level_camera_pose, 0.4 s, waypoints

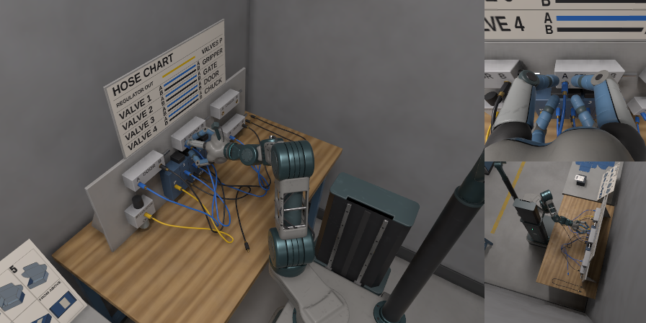R -164 864 1000, -80 30 52, 56 68 48, 39, tips 0 -28 158, 28 0 157, 0 29 157, -29 0 157. Base. Camera 1146, 1 69 73, 100 -1 0
R459716500420530552556568548039t500500500i500500500m500500500r500500500 B500500500

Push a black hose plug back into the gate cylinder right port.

R474708503433547557571563531039i501500500m500499500r501500501
